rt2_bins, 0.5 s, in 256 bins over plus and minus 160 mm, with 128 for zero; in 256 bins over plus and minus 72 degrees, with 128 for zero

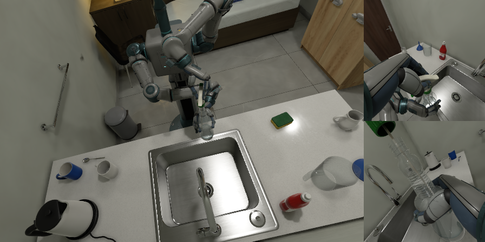R 576 148 148, 93 17 -32, 20 -98 7, 54, tips 16 13 121, 21 84 123, 4 79 123, -13 94 121, -29 89 104. L 549 143 365, 50 -11 -86, -21 -98 0, 11, tips 16 -36 121, 22 -62 122, 5 -63 123, -13 -56 119, -27 -60 107. Camera 1036 147 961, -53 -12 -84, 5 98 -17

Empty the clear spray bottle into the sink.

0 128 128 128 128 128 128 148 128 128 128 128 128 128 128 128 128 128 128 128 128 128 128 128 128 196 128 127 104 255 127 128 128 128 128 128 128 128 128 129 129 128 128 128 128
